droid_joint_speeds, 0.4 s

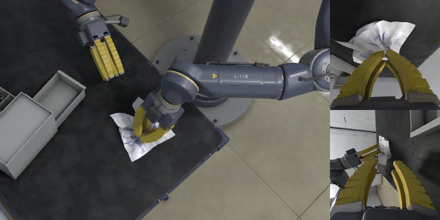R joints 40 24 -53 80 104 -46 47, 662 17 85, 28 86 -42, -13 -40 -91, 41. L joints 53 30 -66 82 70 -83 71, 715 189 41, 37 -9 -92, 3 100 -9, 0. Camera 1103 449 1115, -40 -22 -89, -68 73 12

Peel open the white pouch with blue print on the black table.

[0.00, 0.00, 0.00, 0.00, 0.00, 0.00, 0.00, 0.64, 0.00, 0.00, 0.00, 0.00, 0.00, 0.00, 0.00, 0.64]
